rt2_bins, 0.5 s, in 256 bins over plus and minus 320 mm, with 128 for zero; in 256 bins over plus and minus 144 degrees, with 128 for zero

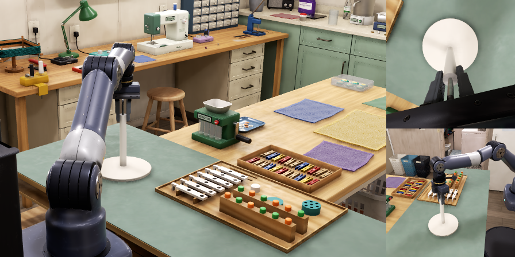R 572 403 198, 0 0 -100, -78 62 0, 23. Base. Camera -696 -1015 869, 71 61 -35, 66 -75 4

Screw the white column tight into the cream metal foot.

0 128 128 128 128 128 128 166 128 128 128
